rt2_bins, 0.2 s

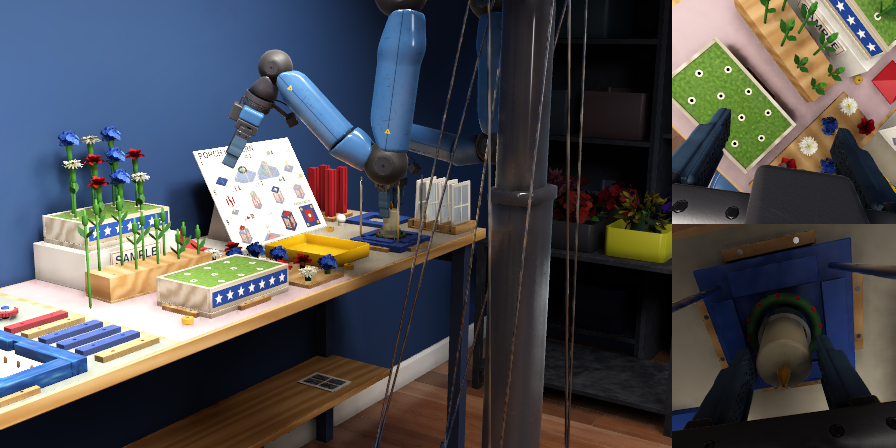R 374 -228 933, -1 0 -100, 0 100 0, 56. L 419 378 1152, 42 20 -89, 61 -79 11, 94. Base. Camera -957 1899 1425, 57 -80 -21, -81 -58 0

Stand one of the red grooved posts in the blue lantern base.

0 128 128 150 128 127 128 102 128 128 128 128 128 128 0 128 128 128
